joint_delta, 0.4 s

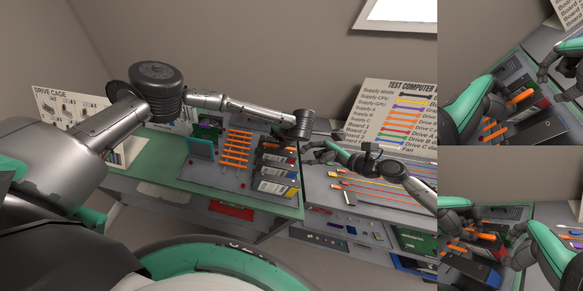R joints 20 60 -35 97 99 -33 14, 494 -198 106, -4 74 -67, 100 5 -1, 36, tips 15 21 124, 24 72 125, 6 72 125, -10 40 66, -22 39 60. L joints 88 5 -104 84 49 -75 93, 498 -102 131, 0 0 -100, -100 -4 0, 0, tips 15 -37 124, 16 -59 125, 7 -45 63, -10 -42 56, -22 -42 51. Torso joints 362. Base. Head 17 49. Camera 87 22 565, 61 19 -77, 28 -96 -1

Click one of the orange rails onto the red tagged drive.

R500500500500500500501501t500500500i500500500m500500500r500500500l500500500 L491497496498493500509499t501490497i502510497m500500500r500500500l500500500 B500500500 E500499
